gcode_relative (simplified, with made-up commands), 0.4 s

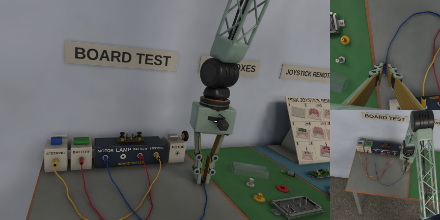R 213 -642 24, 0 0 -100, 97 -24 0, 15. Base. Camera 603 -48 416, -35 -90 -25, -94 34 11

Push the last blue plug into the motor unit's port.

G91 G1 X0.0 Y-0.5 Z3.5 A0.0 B0.0 C0.0 S0.0
